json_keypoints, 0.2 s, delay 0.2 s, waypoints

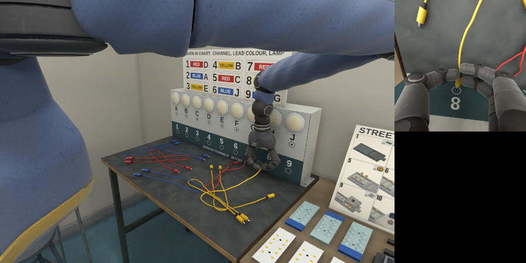R 745 -471 51, 11 -6 -99, 36 93 -2, 0, tips 0 -12 159, 15 8 159, -15 12 161. Base. Camera -148 -495 511, 89 30 -33, 32 -95 -1
{"arm": {"points": [732.1, -464.0, 170.1, 741.6, -480.6, 51.2, 748.7, -462.0, 50.9], "thumb": [0.0, -11.6, 159.3], "index": [15.2, 8.1, 159.2], "middle": [-15.2, 11.9, 161.0]}, "base": [0.0, 0.0, 0.000]}

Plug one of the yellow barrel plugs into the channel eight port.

{"arm": {"points": [740.2, -470.3, 166.1, 749.8, -486.3, 47.2, 757.0, -467.6, 46.9], "thumb": [0.0, -5.2, 155.7], "index": [15.2, 6.0, 157.6], "middle": [-15.2, 5.2, 157.7]}, "base": [0.1, -0.1, 0.000]}
